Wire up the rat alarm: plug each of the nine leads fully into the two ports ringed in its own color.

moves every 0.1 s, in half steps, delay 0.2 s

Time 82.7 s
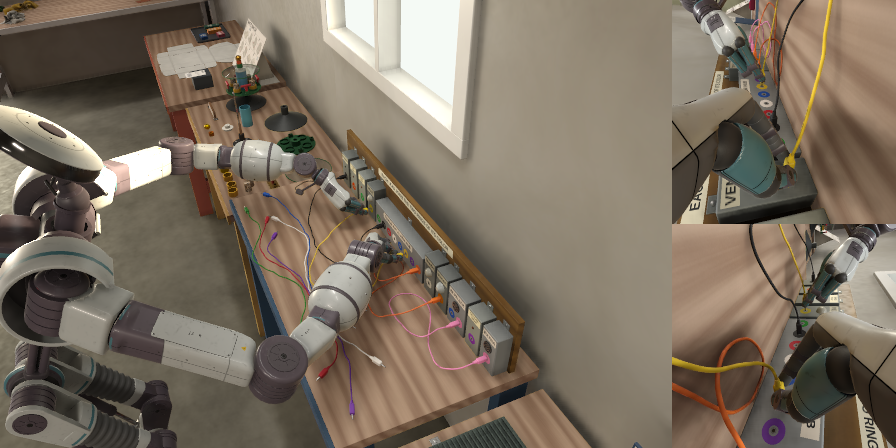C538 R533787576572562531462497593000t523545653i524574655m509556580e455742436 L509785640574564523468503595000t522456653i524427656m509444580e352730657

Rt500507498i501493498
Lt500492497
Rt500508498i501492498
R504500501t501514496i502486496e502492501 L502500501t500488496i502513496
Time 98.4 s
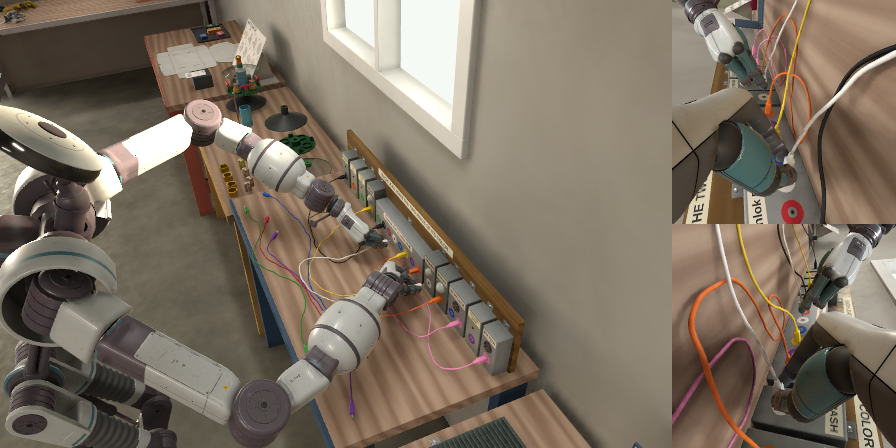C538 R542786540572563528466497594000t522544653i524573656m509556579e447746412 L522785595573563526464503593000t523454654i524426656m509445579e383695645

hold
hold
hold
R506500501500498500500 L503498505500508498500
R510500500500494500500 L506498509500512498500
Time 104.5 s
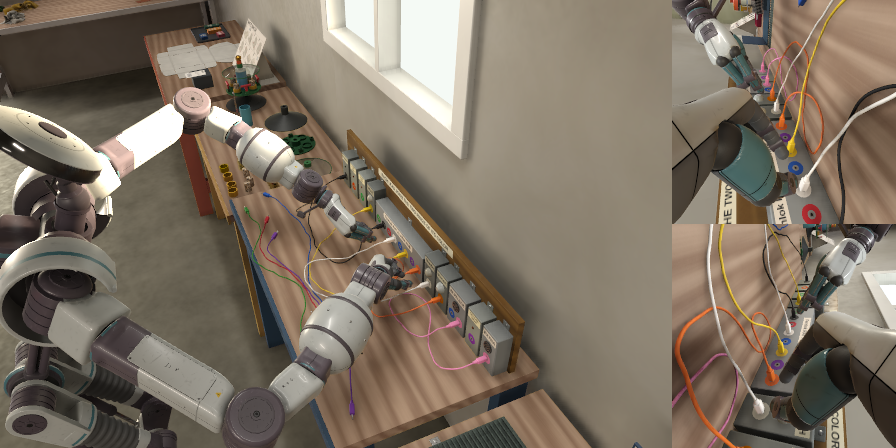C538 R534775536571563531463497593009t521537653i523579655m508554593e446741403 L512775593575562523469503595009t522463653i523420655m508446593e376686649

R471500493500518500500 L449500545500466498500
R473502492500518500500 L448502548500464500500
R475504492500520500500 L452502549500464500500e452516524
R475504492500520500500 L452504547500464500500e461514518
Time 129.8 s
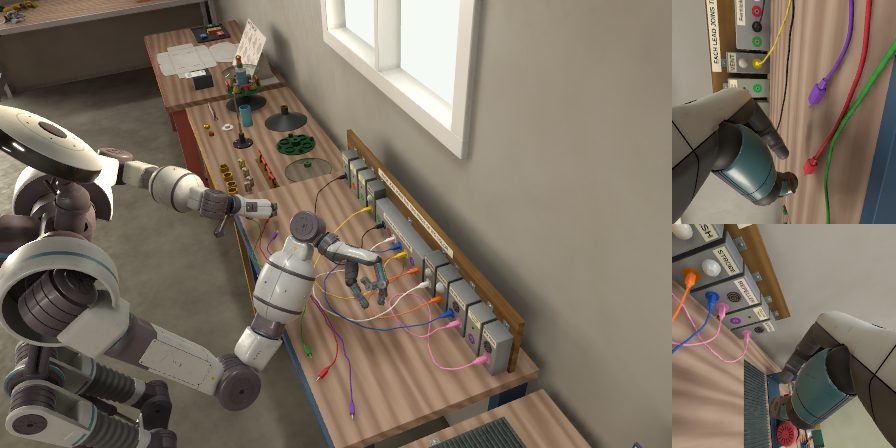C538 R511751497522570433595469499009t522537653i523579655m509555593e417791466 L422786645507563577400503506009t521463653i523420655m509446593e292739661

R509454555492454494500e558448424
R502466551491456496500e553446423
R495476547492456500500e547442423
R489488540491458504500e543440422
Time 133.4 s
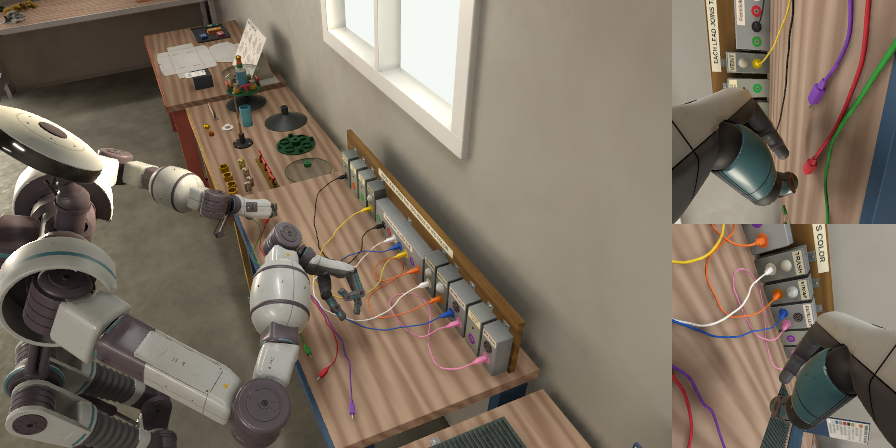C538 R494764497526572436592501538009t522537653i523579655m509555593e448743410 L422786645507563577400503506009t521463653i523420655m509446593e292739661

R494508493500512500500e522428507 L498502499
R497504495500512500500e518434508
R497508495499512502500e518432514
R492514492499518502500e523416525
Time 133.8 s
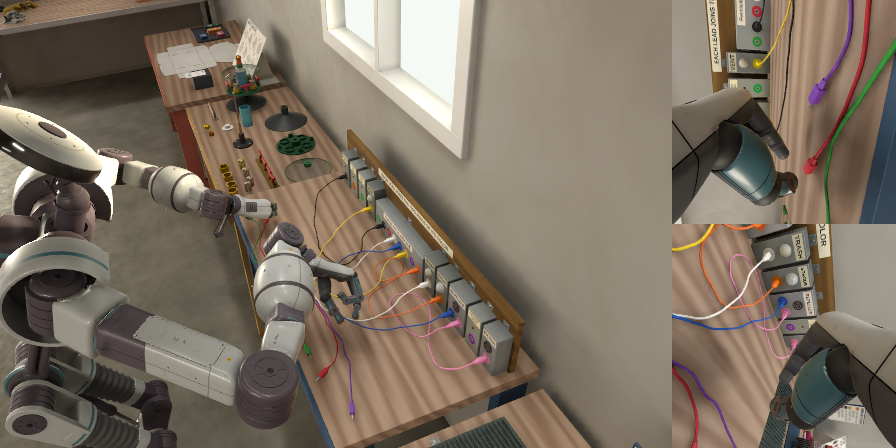C538 R493766495520571432596500529009t522537653i523579655m509555593e455723410 L421786645507563577400503506009t521463653i523420655m509446593e292739661

R489516488498524500500e523404536
R488518486498528500500e521402542
R488520484496532501500e518410555
R486526483496536501500e514426558
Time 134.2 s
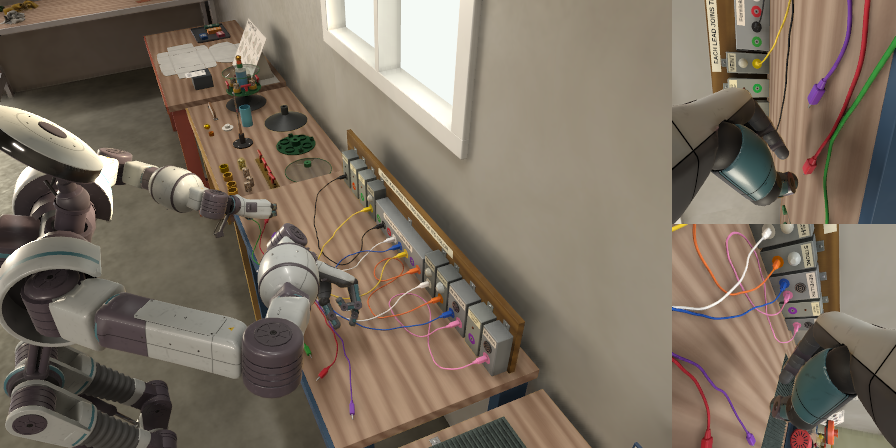C538 R491769492510569429599501514009t522537653i523579655m509555593e459705415 L421786645507563578400503506009t521463653i523420655m509446593e292739661

R485524481496538499500e510440559
R485524481496538499500e508454556
R485526481496538501500e506468548
R483528481496536501500e505478544
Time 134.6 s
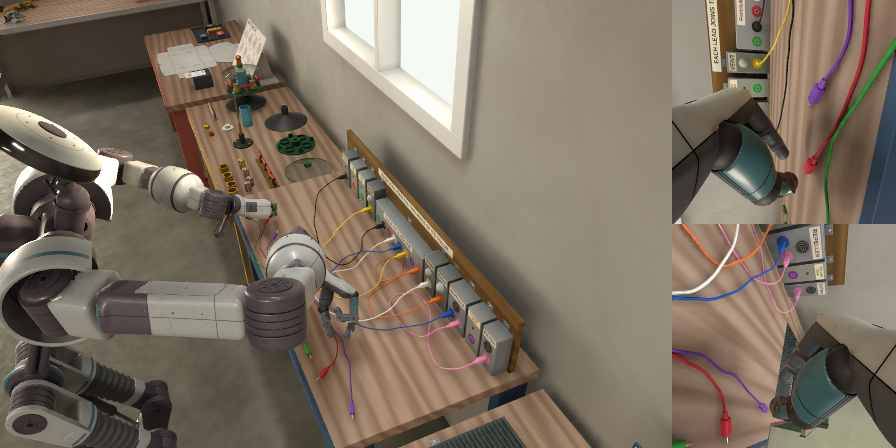C538 R487774488491567426599500487009t522537653i523579655m509555593e462688427 L421786645507563577400503506009t521463653i523420655m509446593e292739661

R485528481496536501500e504490534
R485526481496538501500e503496530
R485528479494538499500e503498528
R485528479496532499500e502506518
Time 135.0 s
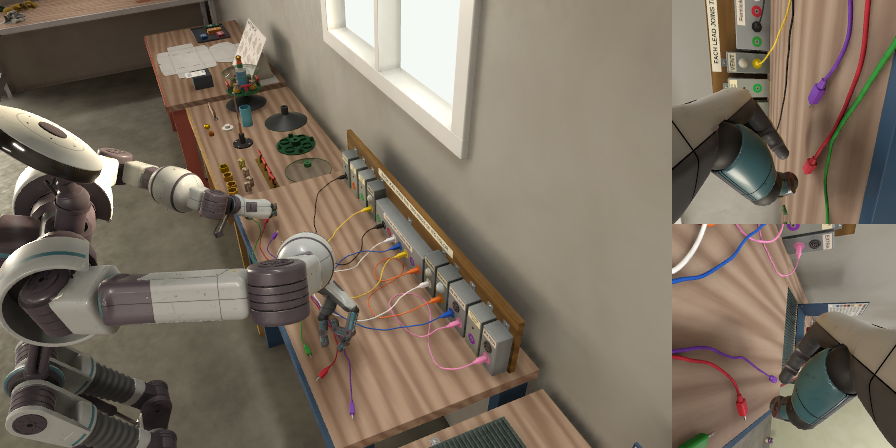C538 R482780483470565430592499460009t522537653i523579655m509555593e463683436 L421786645507563577400503506009t521463653i523420655m509446593e292739661

R480532478498524500500e502518500
R481528480498514500500e501514496
R489516488e501512496
Re500502500
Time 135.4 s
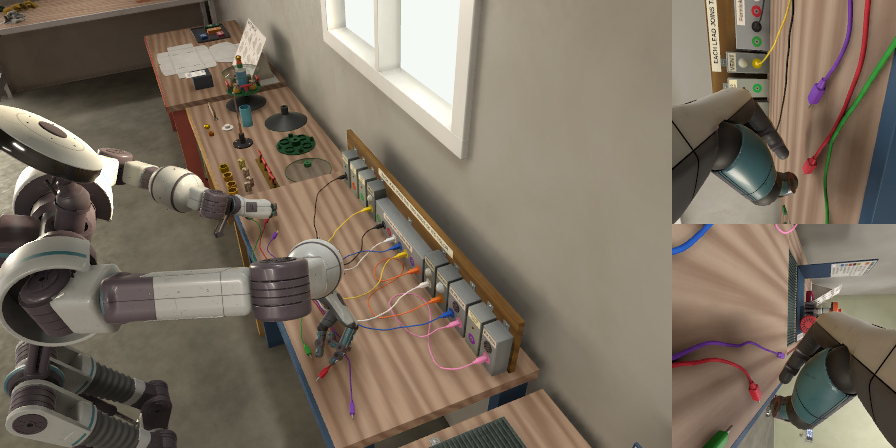C538 R478786479456563436581497441009t522537653i523579655m509555593e464684439 L421786645507563577400503506009t521463653i523420655m509446593e292739661

hold
hold
R499514494e500494510 L496516501500510500500
R499526488e500486518 L495526503500520500500
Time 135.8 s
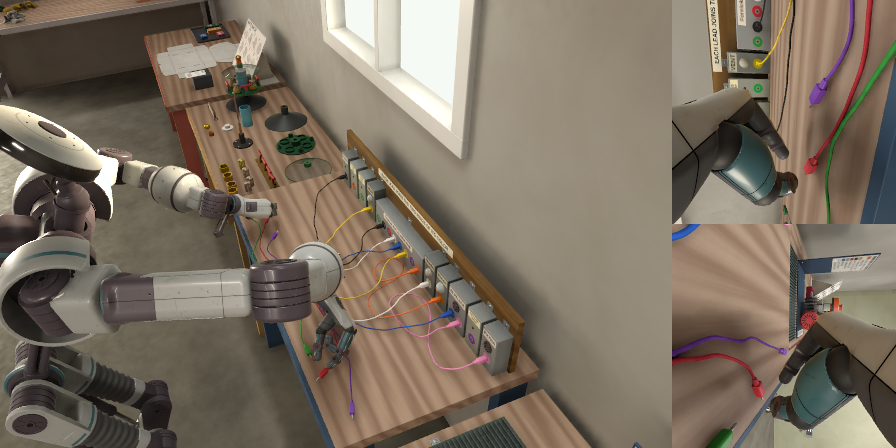C538 R477787478455562436580497440009t522537653i523579655m509555593e464685439 L421786645507563577400504506009t521463653i523420655m509446593e292739661

R498530492e501498514 L493530504500520500500
R497530497e502514508 L495530503500514500500
R500526498e501514506 L500524500
R502518500 L502516500
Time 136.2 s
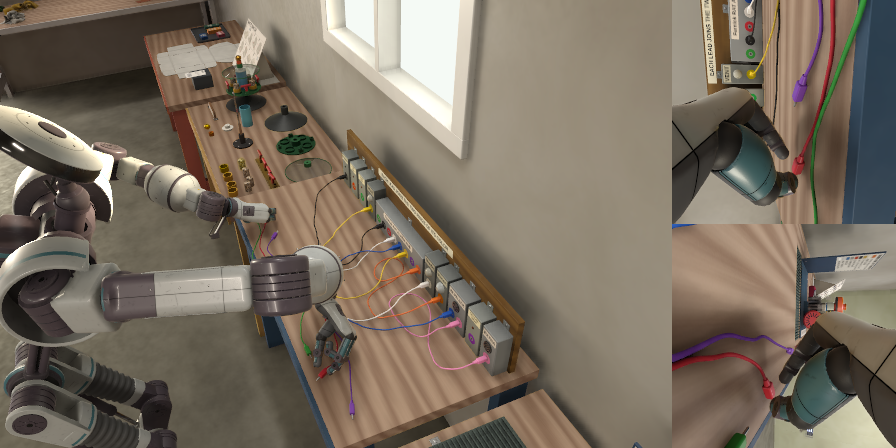C538 R476792476455562436580497440009t522537653i523579655m509555593e464684442 L421792646515563576402503517009t521463653i523420655m509446593e288734662

L500510500
R500502500
hold
hold
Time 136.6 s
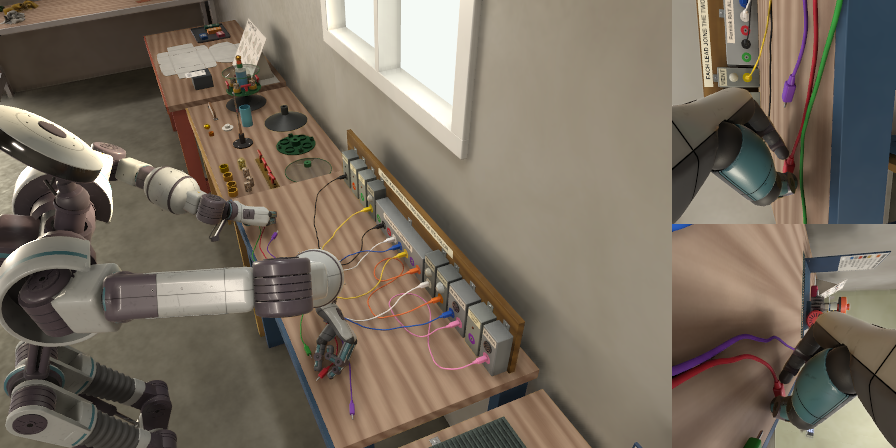C538 R477795476455562436580497440009t521537653i523579655m509555593e464686443 L421794646517562576402503519009t521463653i523420655m509446593e287734662

R500502500500502500500t500501500i500498500 L500504500498498500500t501499501i501503500
R500504500500504500500t501504500i501495500 L500506500498494500500t501496501i501506500
Ri501494500 Lt501496500
Rt501504500i501493499 Lt501494499i501508499
R498504500t500504500i501492499 Lt501493499i501509499
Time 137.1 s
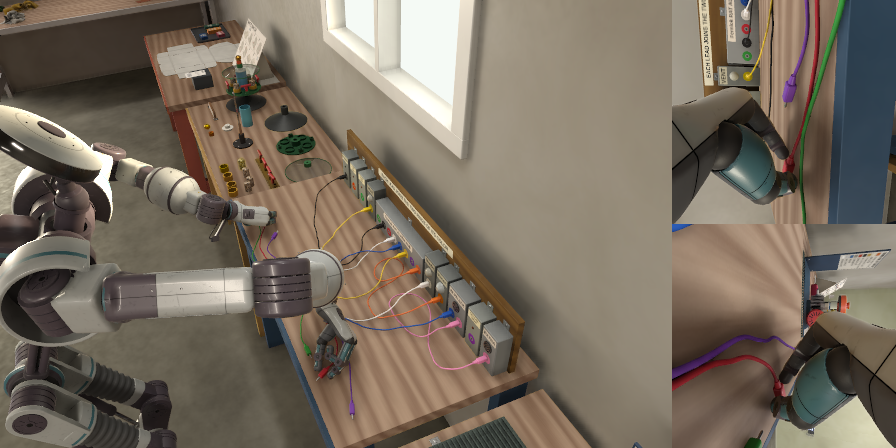C538 R477796476454562437579496439008t521538653i523579655m509555593e464687443 L421794646516563576402504517008t520462654i523421656m509446593e287735662

Rt500504500i501492499 Lt500495500i501509499
Rt500504500i501492499 Li501510499
R498504500t500504500i501491499 L499506502t500502500
R498498500t500501499i501493498 L499500502t501496499i502511497m500500499
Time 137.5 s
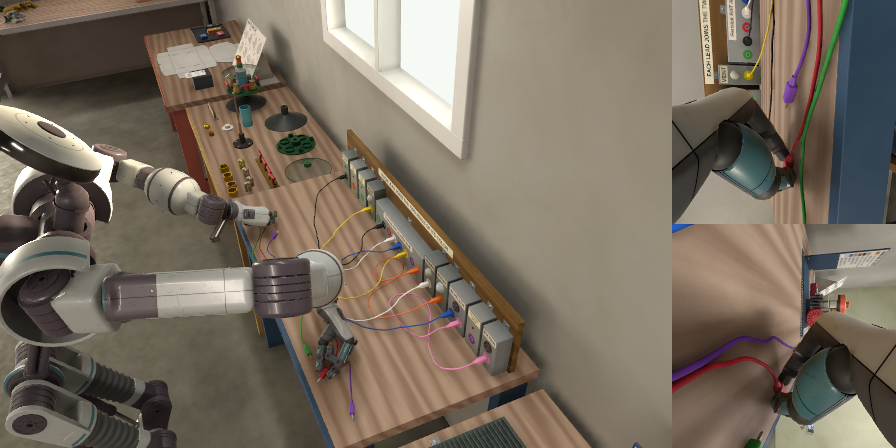C538 R477795476454562436579496439002t521543653i523576656m509555593e464687443 L421794646516563576401504517000t521455653i523424656m509446593e287736662

R498488500t501506498i502488496m500500498 L499490502t501490497i502515495m500500496
R500472500t501512496i502485495m500499496 L500474502t502484495i503516494
R500464500t502511497i502490497 L500464500t502488496i502509497m500500496
R500476500t501508498i501494498m500500496 L500474498t501492497i501506498m500500496
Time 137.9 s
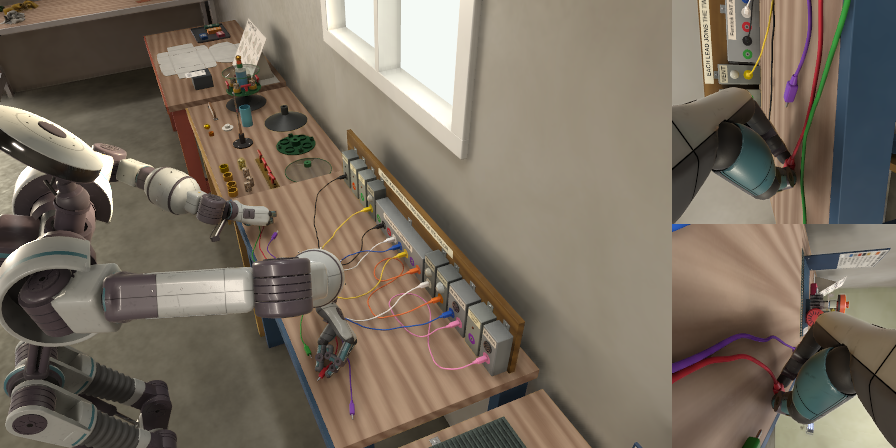C538 R476795476454562436579496439000t521542653i524572655m509555593e464686442 L421793646515563576401504516000t521457654i524429656m509446592e287735662

R500492500t501507498m500500496 Lt501493498m500500496
Rm500500496 Lm500500496
Rm500500496 Lm500500496
hold
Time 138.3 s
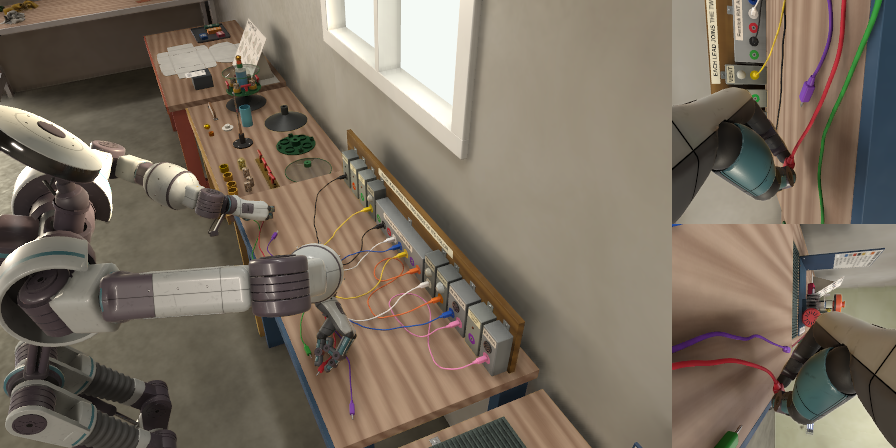C538 R476789476454562437579497439000t521543653i524572655m509554588e464683441 L421788646515563576401504517000t521456653i524427656m509446587e287733663

Rm500500496 Lm500500497
R498500499
Lt502493498m500499498
Rm500501498
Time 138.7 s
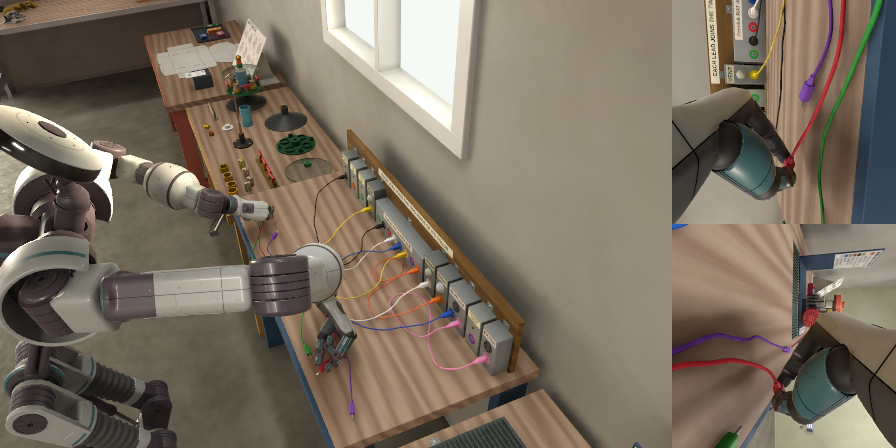C538 R477789476454562437579497439000t521543653i524572655m509554583e464683441 L421788646515563576401503516000t521456653i524428656m509446582e287733663

hold
hold
R500476510500488500500 L502492501500502500500
R504452524500476500500e496456507 L505482503500504500500
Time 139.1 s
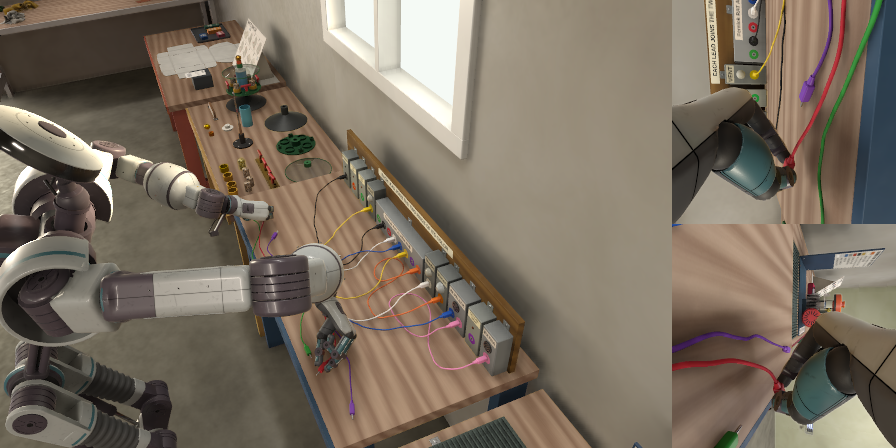C538 R476789476454562437579497439000t521543653i524572655m509555580e464683441 L421788646515563576401503516000t522456653i524428656m509445580e287733663

R506448542502468500500e495450528 L508474506500508500500
R508464556500464500500 L510474508500510500500
R510478567500464500500 L519472512500514500500t501492498
R511496569500464502500t502507498 L529478516500516500500i501507498
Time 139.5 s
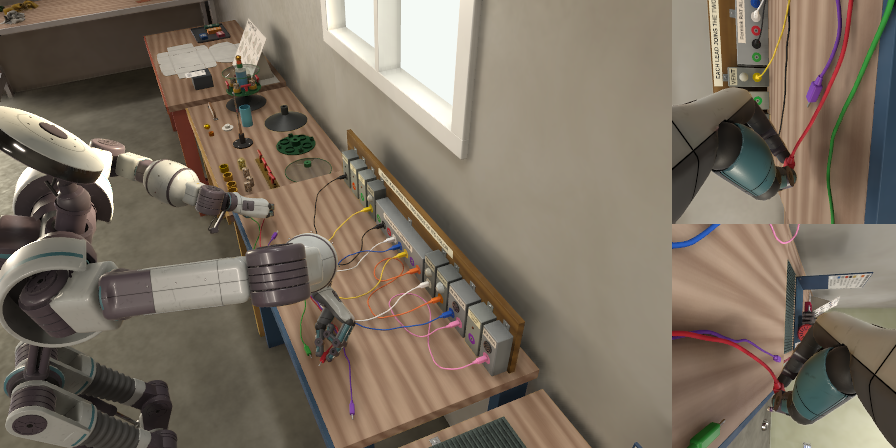C538 R478782481464563431588497452000t521544653i524572655m509555580e463676443 L422785646517563576402503520000t522456653i524428656m509445580e287731663

R511500571500462500500t502509498i501491498m500500499 L535482518500516500500i501508498m500500499
R511500571500462500500t502507498i501492498e495484555 L537490516498518500500i501507498
R511500569500462500500t501508497i501491497 L535494518500518498500t501491497i501509497
R511498569502462500500t501509497i502489496 L536496520500518498500t502490497i502510497
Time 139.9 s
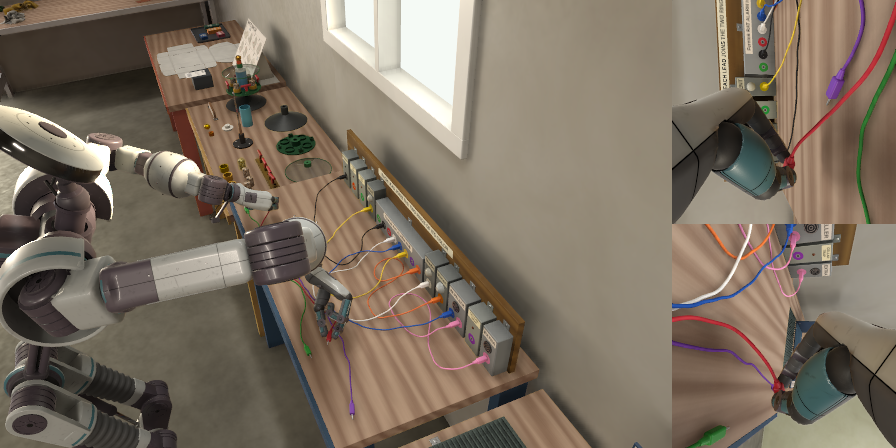C538 R481779496485562423598497478000t522544653i524572655m509555580e463673454 L428780649525563574405503530000t522456653i524427656m509445580e287726665

R511502569502462500500t501511497i502488496 L538500520500518500500t502489497i502512497m500499499
R511500569502462500500t501513497i502487496e493486537 L540498519500518500500t502487496i502513496
R510500567502462500500t501514496i502486495e491482537 L538502520498516500500t502486496i502514495
R510500567502462500500t502514496 L536500520498516499500i502515495
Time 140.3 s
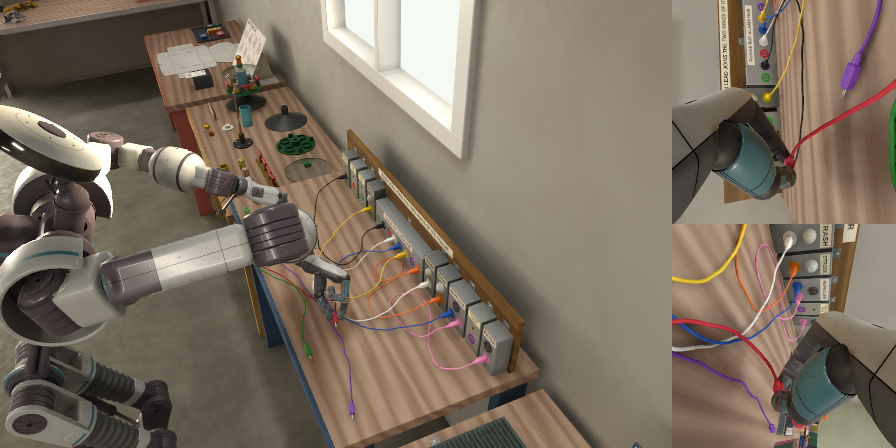C538 R485779511507562422600498507000t522544653i524572655m509555579e461670465 L437779653535563570410503543000t522456653i524427656m509445579e288725665

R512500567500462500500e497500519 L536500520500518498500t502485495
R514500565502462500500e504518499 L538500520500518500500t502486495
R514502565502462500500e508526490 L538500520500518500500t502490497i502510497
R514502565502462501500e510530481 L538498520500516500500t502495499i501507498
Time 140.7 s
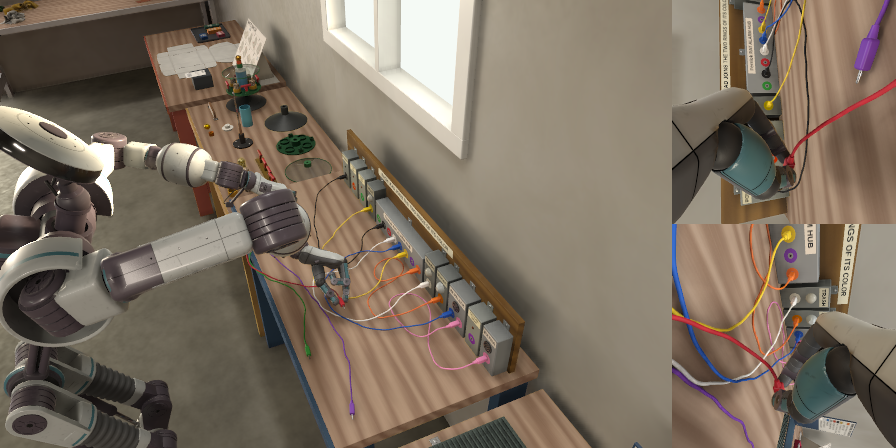C538 R488779527528562427594498535000t522545653i524572655m509555579e460668472 L445779657544563564416503554000t522455653i524428656m509444579e292726666

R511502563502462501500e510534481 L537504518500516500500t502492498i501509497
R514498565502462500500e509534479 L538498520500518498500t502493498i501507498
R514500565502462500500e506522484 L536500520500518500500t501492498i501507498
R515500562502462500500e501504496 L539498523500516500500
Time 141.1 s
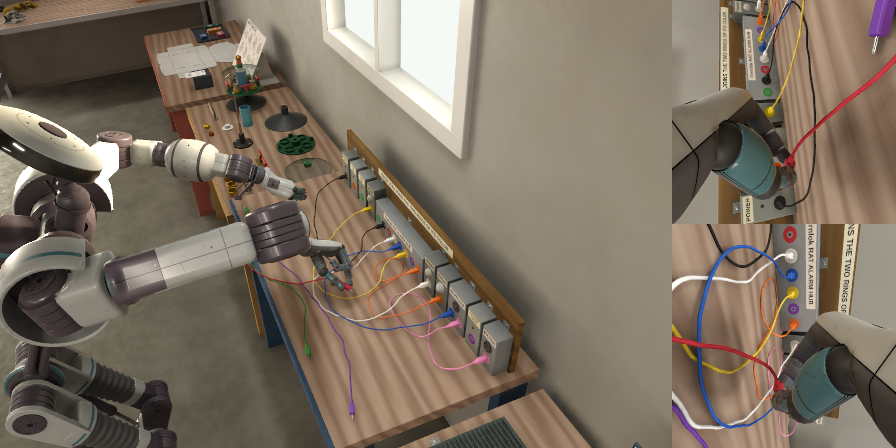C538 R492779542547563438580498559000t522545653i524572655m509555579e462674470 L454779661551563559423503564000t522456653i524428656m509444579e297726666

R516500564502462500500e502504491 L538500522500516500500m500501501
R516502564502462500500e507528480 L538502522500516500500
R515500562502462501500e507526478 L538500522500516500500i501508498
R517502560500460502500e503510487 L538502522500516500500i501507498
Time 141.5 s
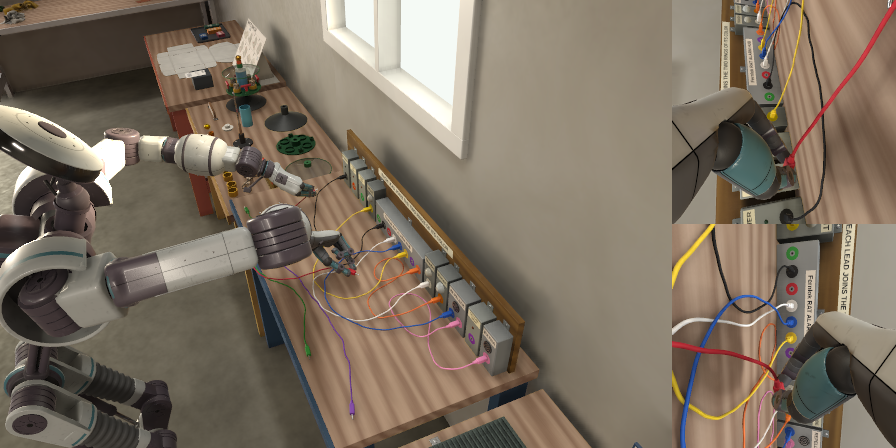C538 R495779557563562454561498580000t522545653i524572655m509555579e462677469 L463779665559563551432503574000t522456653i524427656m509444579e304723667

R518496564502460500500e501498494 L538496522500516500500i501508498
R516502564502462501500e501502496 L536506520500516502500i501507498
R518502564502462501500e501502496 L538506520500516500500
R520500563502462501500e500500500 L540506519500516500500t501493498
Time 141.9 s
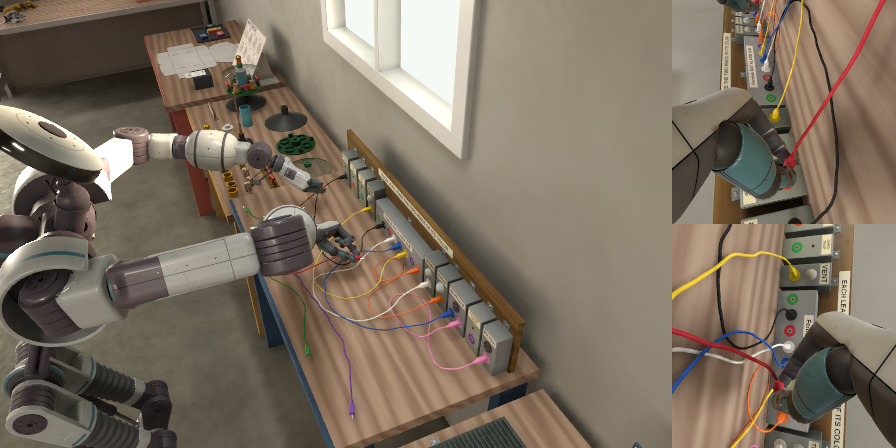C538 R499779572574562474535498594000t522545653i524572655m509555579e463679467 L472779669564563544442503582000t522456653i524427656m509445579e312724667

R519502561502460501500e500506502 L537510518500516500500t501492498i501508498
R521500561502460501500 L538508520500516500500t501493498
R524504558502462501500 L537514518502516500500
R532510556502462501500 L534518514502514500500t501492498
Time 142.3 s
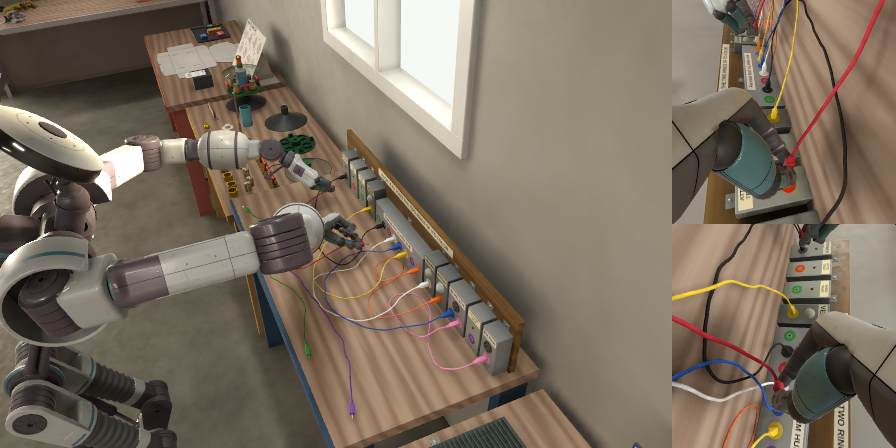C538 R503779587578563496508498600000t522545653i524572655m509555579e463679468 L480781673570563535453503588000t522456653i524427656m509445579e322731664

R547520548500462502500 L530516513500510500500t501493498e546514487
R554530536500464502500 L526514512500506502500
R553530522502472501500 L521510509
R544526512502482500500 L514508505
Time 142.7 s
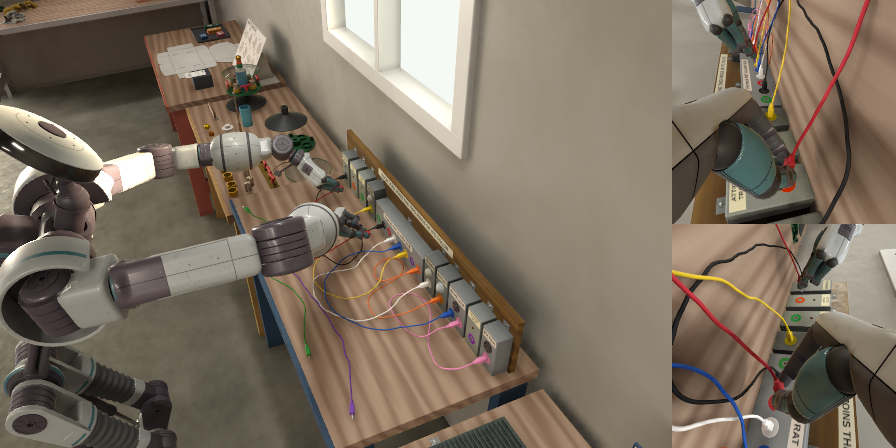C538 R510781600576563517479498598000t522545653i524572655m509555579e463684471 L488784676573563527463503593000t522455653i524427656m509445579e333737661

R528514505 L506502501
hold
Rt502509497i502490497m500501499
Rt501506498i501494498
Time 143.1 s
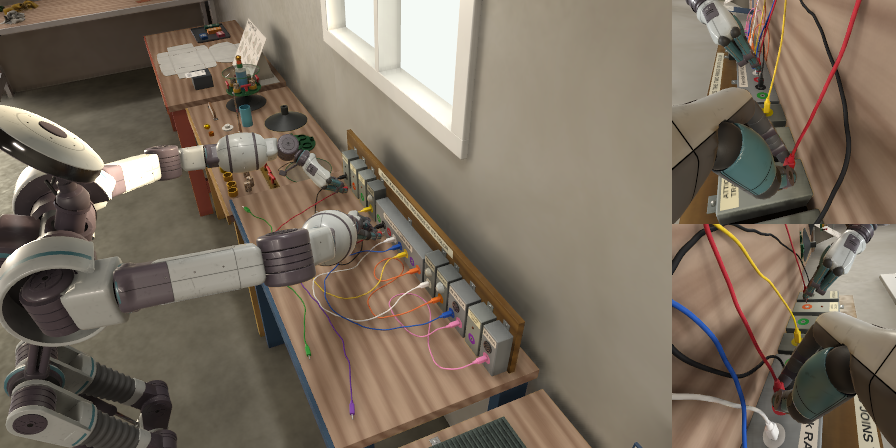C538 R518786605572563528465497594000t522545653i524572655m509555579e463692472 L492785677573563526464503593000t522455653i524427656m509445579e337738659

hold
R502502500m500499501 L502500501500502500500
R504502501502502500500i501493498 L502500501498504500500
R509502502501504498500 L504498501497506503500
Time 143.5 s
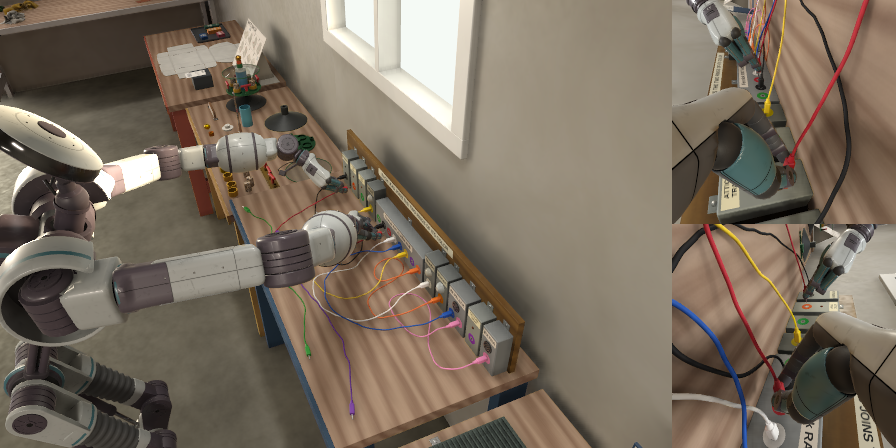C538 R518786605572563529465497594000t522544653i524573655m509556578e463693471 L491785677573563527464502593000t522455653i524427656m509445579e337737659

R509502502 L504498501497506505500
R507500502 L506496501497506505500
R506500501 L504498501
R507500502 L506498501
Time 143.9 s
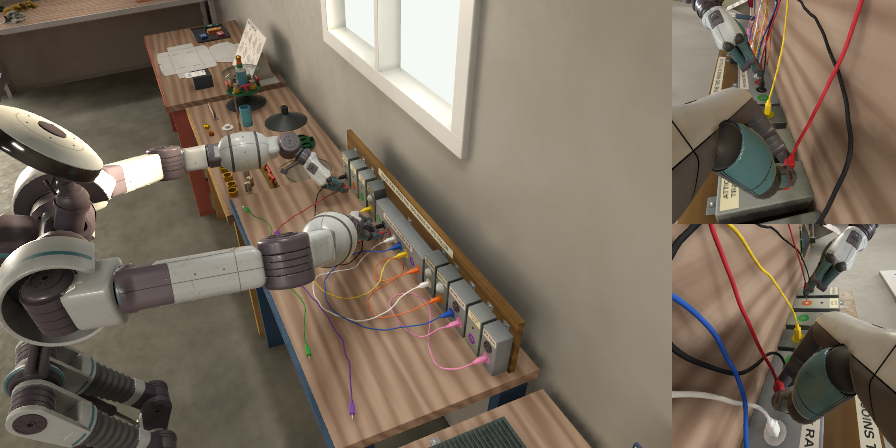C538 R520787605573562528467497594000t522544653i524573655m509555579e463694472 L492785677573565523468503595000t522455653i524427656m509445579e340737658

R509500504 L507500504
R509502504 L507500504
L509502504
L511502503
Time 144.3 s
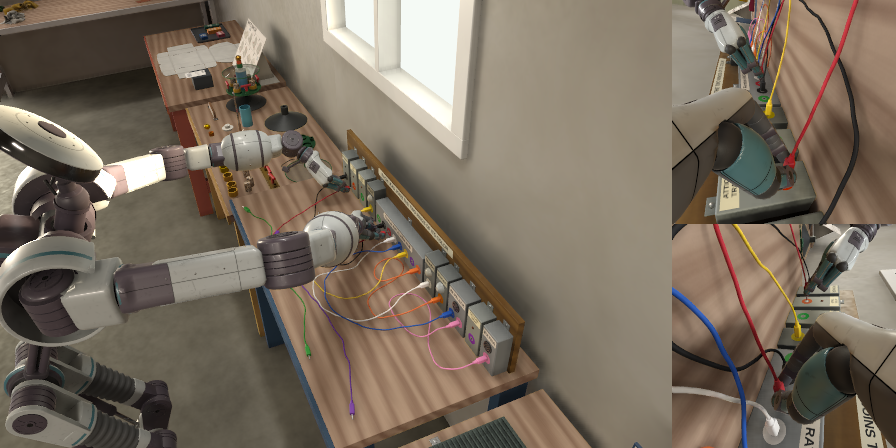C538 R521787606573562528467497594000t522544653i524573655m509555579e463695473 L493785677572566521469504595000t522455653i524427656m509445579e343737658

R502500500
hold
hold
hold
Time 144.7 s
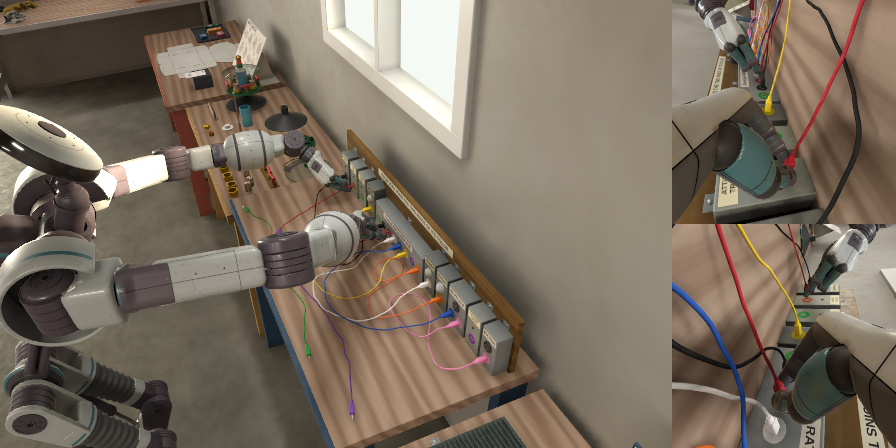C538 R522787606573562528467497594000t522544653i524573655m509555579e463695473 L495785678572566521469504595000t522455653i524427656m509445579e345738657

hold
hold
hold
L502502500
hold
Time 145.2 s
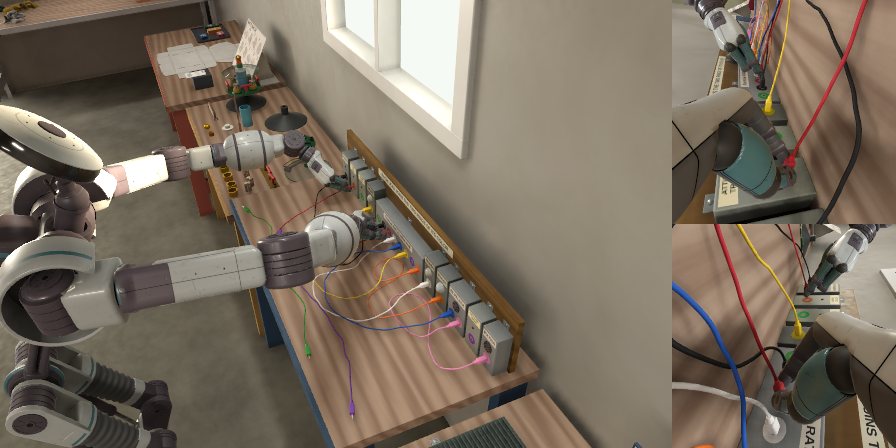C538 R522787606573562528467497594000t522544653i524573655m509555579e463695473 L495785678572566521469504595000t522455653i524427656m509445579e345738657

hold
hold
R504500501t501510497i502489497m500500501 L504498501t501489496i502511496m500500501
R509500502t501514495i502485495 L507498502t502485495i503516495
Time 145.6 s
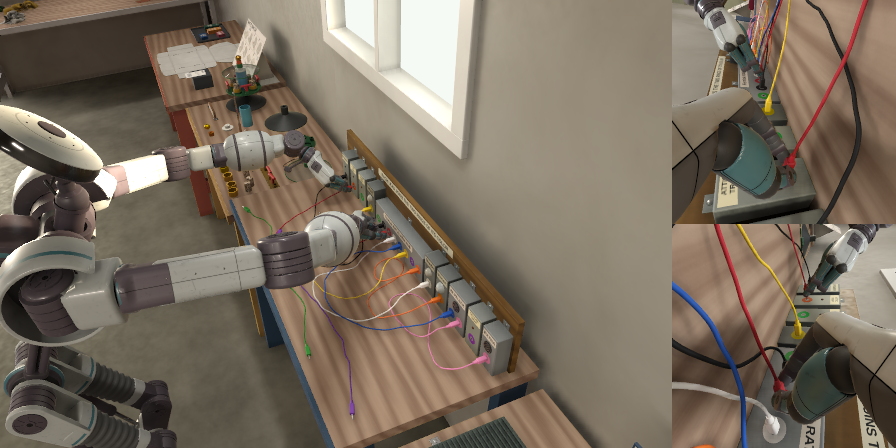C538 R522787606573562528467497594000t522544653i524573655m509555579e463695473 L495785678572566521469504595000t522455653i524427656m509445579e345738657

R513502503t502516495i503483495m500501500 L511500503t502483494i503517494m500499500
R519504503t502519493i503480493 L516504506t502480493i503521493
R521504503t503522492i504476491 L518506506t502477492i504524491m500500499
R521506501t503525490i504474489m500500499 L518508506t503475490i505527489m500500499
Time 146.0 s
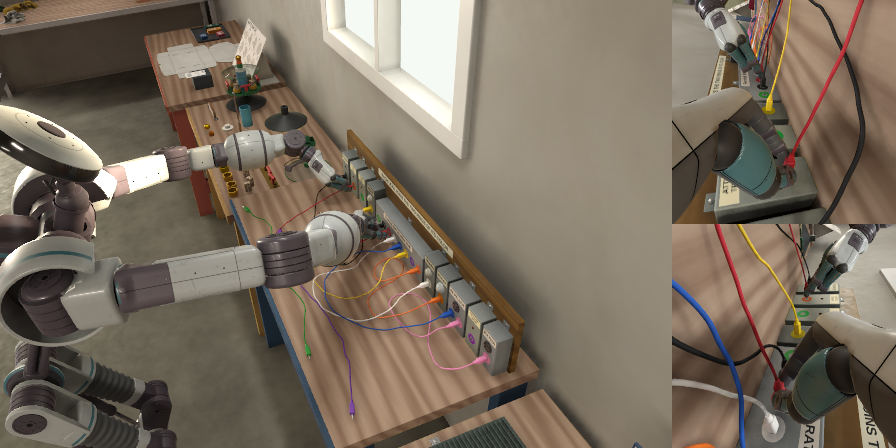C538 R523787606573562528467497594000t522545652i524573655m509555580e463695474 L496785678573566521469504595000t522455653i524427656m509445580e347738656

R523508501t503527489i505471487 L518508506t503472488i505530487
R525508502t504530487i506468485 L518510506t503469487i505533485
R525508500 L518510506
R527510500i505468486 L518512506t503470487
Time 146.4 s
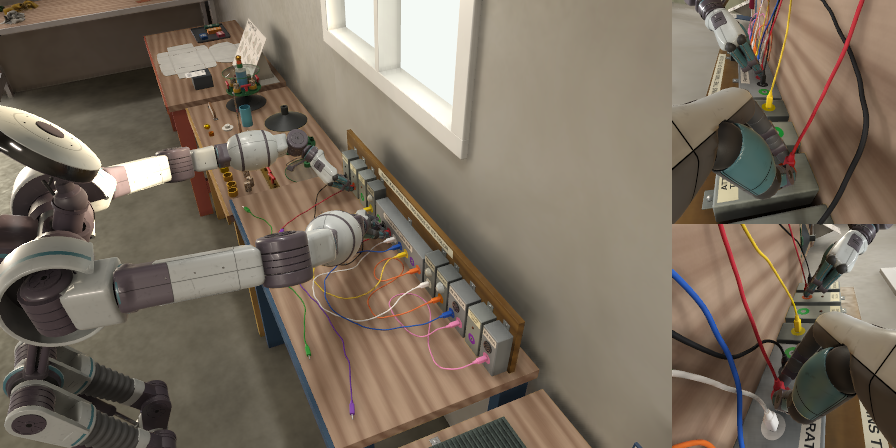C538 R525787607573562528466497594000t522546652i524572655m509556579e463696475 L498785679573566521469504595000t522454652i524428656m509444579e350738655

hold
Rt503528488i506466484 Lt503471488i506534484
hold
hold
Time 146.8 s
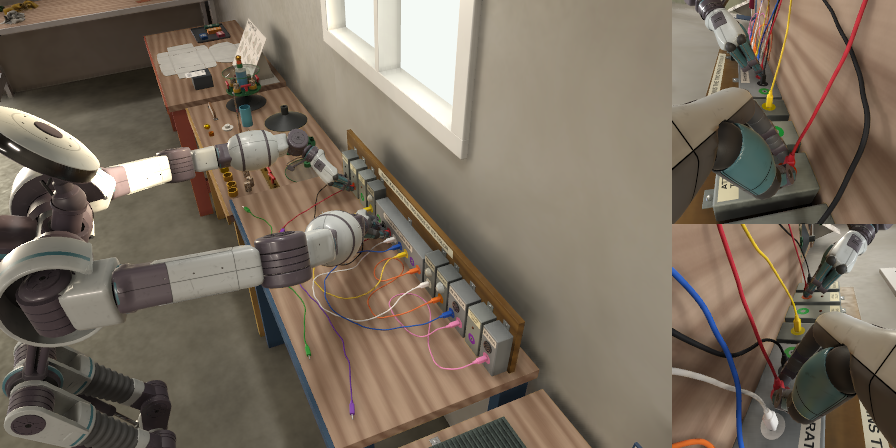C538 R525787607573562529466497594000t523547652i525573655m509556579e463697475 L498785679573566521469504595000t523454652i525428656m509444579e351738654

R520506499 L514510505
R512504499 L509506502
R506502501 L504504501
R502500500t502521492i505474490 L502502500t502477491i505526489e495494505
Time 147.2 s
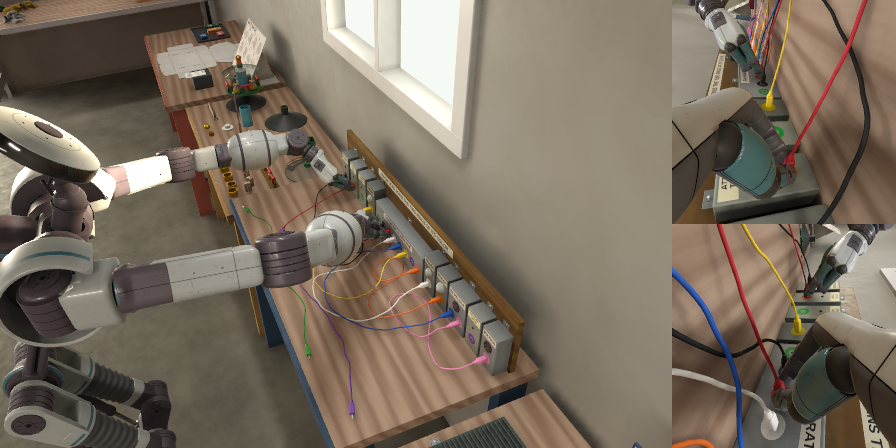C538 R525787607573562528466497594000t522547652i524573655m509556579e463697475 L498785679572566521469504595000t522454652i524428656m509444579e351738655

R501500498t501508498i502491498 L500502500t501492497i502509497
R500502498t500499500i499500500 Lt501500500i500499500
R498502499i495500499 L500500498t500501500
R498498499t501498500i498500499 L498498499i499500500
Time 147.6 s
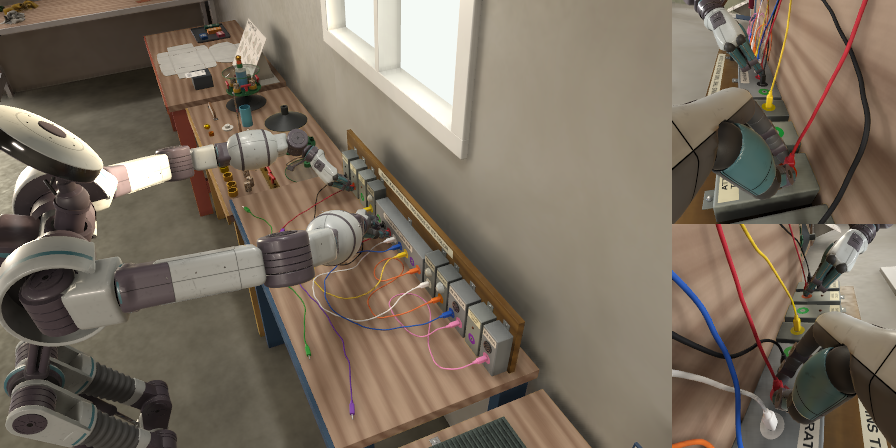C538 R525787607573562528467497594000t522547652i529573656m509556579e463696474 L498785679572566521469504595000t522454652i525428656m509444579e349737656

R493490498i499500499 L493490498t501500500i499500500
R486480493t501499500 L488482495t501500500i500500499
R466468486t500496500i499503499m500500501 L480478493t501505500i500496499m500500501
R450462473500504500500t500494500i499505499m500501504e503448468 L471482491t499508500i499493499m500502505
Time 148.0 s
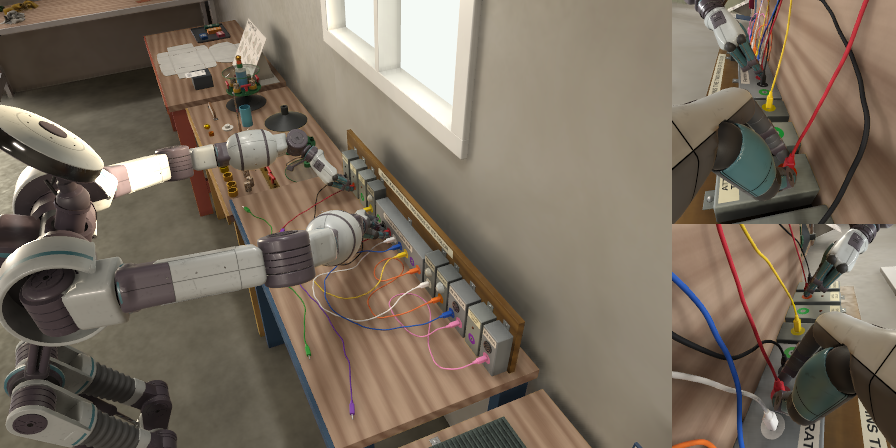C538 R524787606573562528467497594001t522544652i524576656m509556579e463695474 L497784679572566521469504595002t522457653i524425656m509444579e348737656

R448468449500512500500t499494501i499504500m500498508e504448456 L463484484t499506500i499495500m500504507
R457476426500522500500i500502500m500499505e504456439 L458484479m500500507
R470490411500530500500m500499508e503470437 L456486474500494500500m500500504
R481498406500534502500m499500507e501476446 L457492469500486500500m500500503
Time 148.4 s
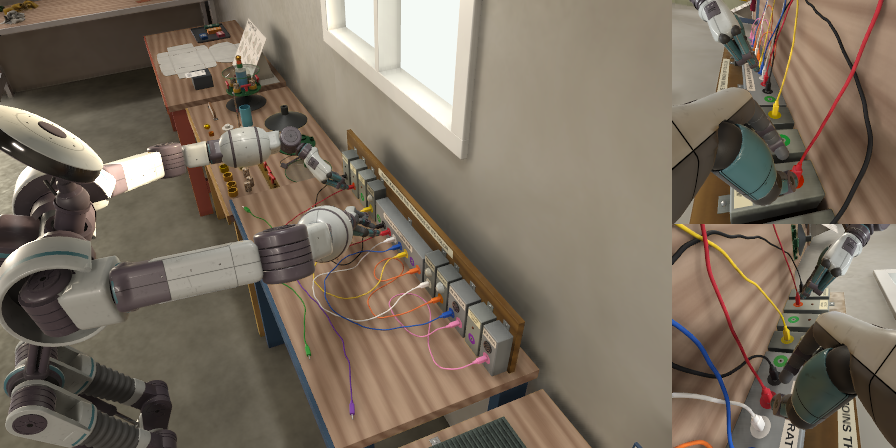C538 R515779600575562525471497596008t522539652i523580655m509556583e464685467 L491780677572566521469504595009t522463653i523420655m509446583e340735659

R487502404500536502500 L459496467500484498500m500500503
R489502406498538500500 L463496466500482498500
R487504406498538500500m500500502e499494463 L465500465500480500500m499500503
R489502406498538500500m500500501e500510451 L465500465500480498500m499500503
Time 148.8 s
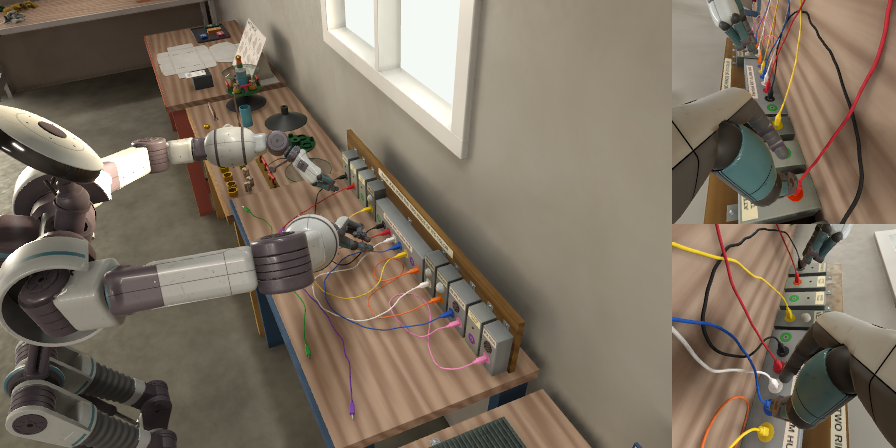C538 R510778579578562507494496600010t521537653i523580655m508554591e464681453 L482778671570565528460503592009t521463653i523420655m509447588e325731664

R491504403498538500500e500530442 L464502463500482498500e458462512
R489504404498538500500e499524453 L466502461500482500500m500499502
R489502406500538498500e497508464 L468498463500482500500
R489502406500536498500e496506468 L466504461500482500500
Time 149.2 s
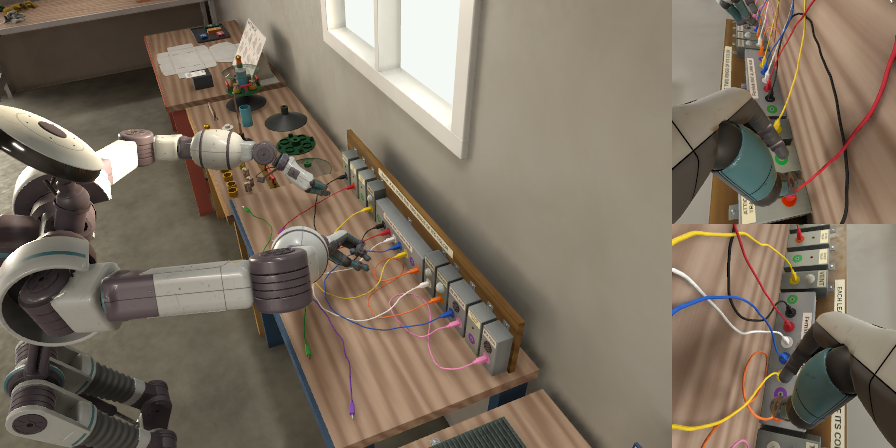C538 R507778558576563485522496598010t521537653i523580655m508554593e464684442 L473779664565565539447503585010t521463653i523420655m508446592e315724667

R491504405498538500500e495506464 L464504463500482500500e467518498
R491502405498538500500e496506466 L467500465500480500500e468530494
R491502405498538500500e495506470 L467502465500480500500
R493502405498538500500e494506468 L467500465500480498500
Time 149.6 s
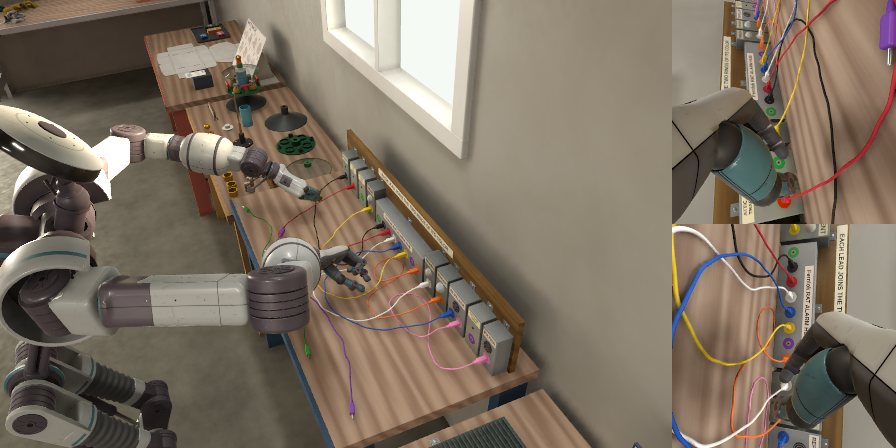C538 R504778539571563468544496590010t521537653i523580655m508554593e463685433 L467779657560565547436503577010t521463653i523420655m508446593e308722667

R493504405498538500500e494508467 L467502465502480500500
R493504403498538500500e493508463 L467502465502478500500
R493500403500538500500e490506461 L469498466502478500500
R493502403498538500500e490508459 L467504465500480500500
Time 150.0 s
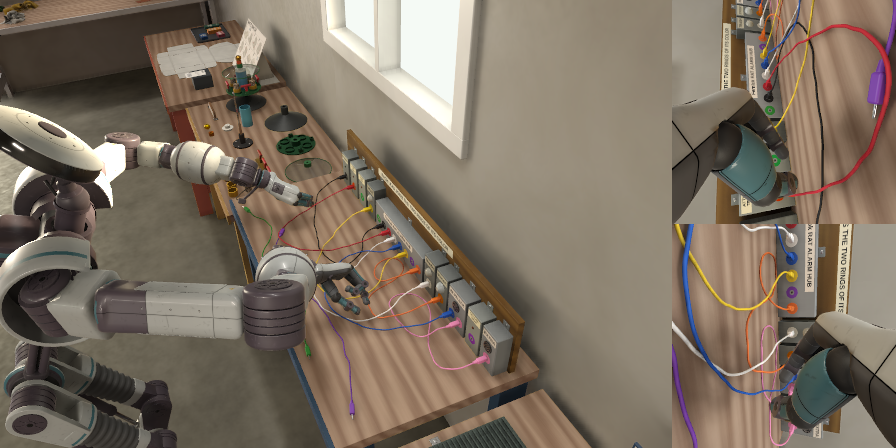C538 R501779514558563448569497572010t521537653i523580655m508554593e462687424 L458779649551564557424503565010t521463653i523420655m508446593e302728666

R495500402498538500500e488508460 L469502464500480500500
R493504403498538500500e488510458 L467506465502480500500
R495504402498538500500e486512458 L469504466502480500500
R495504402498540500500e485512454 L469508466502478500500
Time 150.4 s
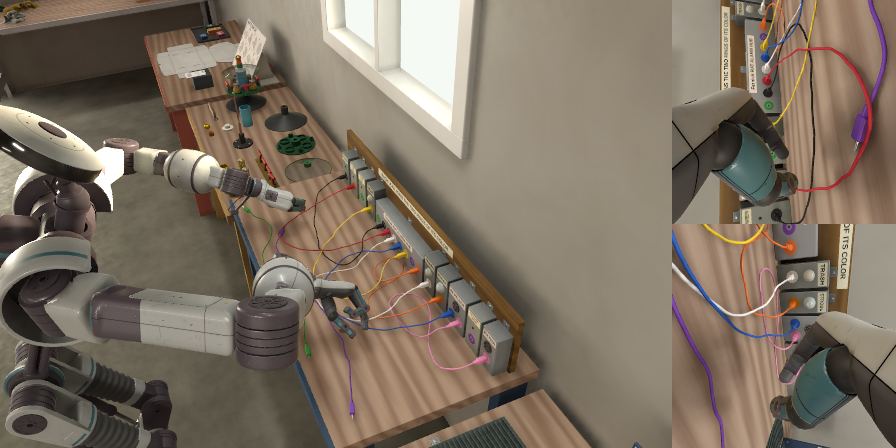C538 R499779495543563436584497554010t521537653i523580655m508554593e459688414 L451779643543564563416503554010t521463653i523420655m508446593e300732665

R495504402498538500500e482508453 L469512466502478500500
R495510402498538500500e481514455 L469520466500480502500
R496520406500536500500e479520458 L472520472502484501500
R496536417500532500500e483524465 L477524475502488501500
